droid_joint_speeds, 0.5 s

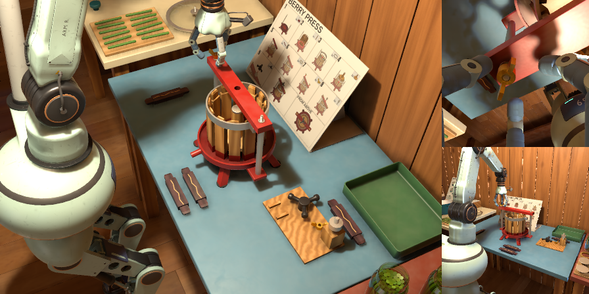R joints -7 5 110 -1 55 160, 402 48 276, 0 0 -100, -88 -47 0, 50, tips 0 -33 146, 28 17 147, -29 16 147. Torso joints 253. Base. Camera -53 -998 1136, 28 62 -73, 91 -42 -1

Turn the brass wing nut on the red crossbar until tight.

[0.12, -0.03, 0.01, 0.03, 0.01, -0.50, 0.65, 0.000, 0.000, 0.000, 0.000, 0.000, 0.000, 0.000, 0.000, 0.000, 0.000, 0.000, 0.000, 0.000]
